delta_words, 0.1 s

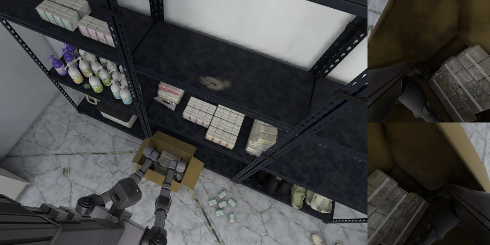R -23 1889 397, -67 73 10, 62 64 -45, 96, tips 15 -12 123, 26 105 124, 5 106 125, -11 40 66, -27 37 59. L -181 1888 468, 56 70 -44, 73 -67 -14, 96, tips 15 12 123, 26 -105 124, 5 -106 125, -11 -40 66, -27 -38 59. Base. Camera 2152, 3 91 42, 100 -3 0

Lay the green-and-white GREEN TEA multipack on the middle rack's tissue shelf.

R down 20t500500500i500500500r500500501l500500500 L down 21t500500500i500500500m500500500r500501501l500500500 B500500500
